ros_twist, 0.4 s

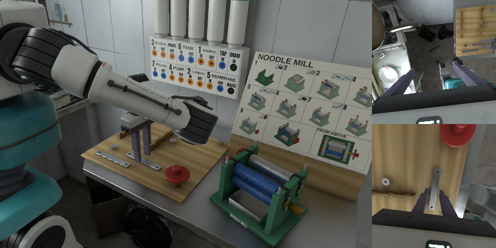R 350 -199 39, 0 0 -100, -100 10 0, 36. L 331 230 406, 0 0 -100, 0 -100 0, 128. Base. Camera -250 -695 578, 77 42 -47, 49 -87 2

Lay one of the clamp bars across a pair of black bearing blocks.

right_twist: {linear: {x: 0.001, y: -0.001, z: -0.027}, angular: {x: 0.00, y: 0.00, z: 0.00}}
right_gripper: {position: 0.036}
left_twist: {linear: {x: 0.000, y: 0.000, z: 0.000}, angular: {x: 0.00, y: 0.00, z: 0.00}}
left_gripper: {position: 0.128}
cmd_vel: {linear: {x: 0.000, y: 0.000}, angular: {z: 0.000}}
